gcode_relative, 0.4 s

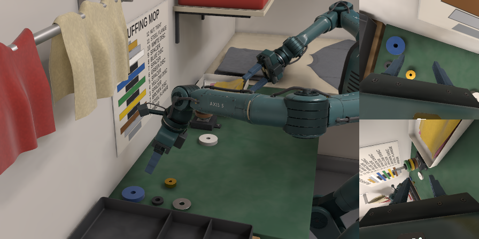R 448 -122 113, 59 66 -46, -31 -35 -89, 50. L 612 365 67, 43 2 -90, 7 -100 1, 73. Base. Camera 229 1330 700, 28 -85 -44, -95 -30 -1

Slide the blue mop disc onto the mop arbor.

T2 G91 G1 X19.0 Y46.4 Z-11.6 A-0.1 B-0.1 C3.1 S73.2
